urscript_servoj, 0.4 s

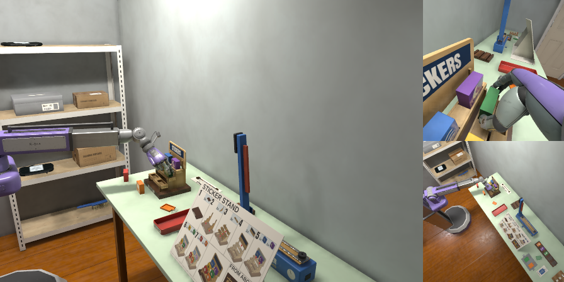R joints 17 88 191 -36 -59 98, 788 -318 125, 47 -4 -88, -9 -100 0, 55, tips 16 11 123, 24 81 123, 6 81 123, -8 28 64, -17 31 56. Torso joints 616. Base. Camera 47 -1700 797, 56 76 -31, 81 -59 1
servoj([0.3002, 1.5410, 0.191, -0.6352, -1.0311, 1.7122])
rq_move(104)
set_thumb([0.016, 0.011, 0.123])
set_index([0.024, 0.081, 0.123])
set_middle([0.006, 0.081, 0.123])
set_ring([-0.008, 0.028, 0.064])
set_little([-0.017, 0.031, 0.056])
set_torso([0.616])
set_base([0.000, 0.000, 0.0000])

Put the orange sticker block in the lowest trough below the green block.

servoj([0.3000, 1.5407, 0.191, -0.6361, -1.0309, 1.7128])
rq_move(71)
set_thumb([0.015, 0.006, 0.122])
set_index([0.024, 0.088, 0.123])
set_middle([0.006, 0.088, 0.123])
set_ring([-0.008, 0.029, 0.069])
set_little([-0.017, 0.030, 0.065])
set_base([0.000, 0.000, 0.0001])
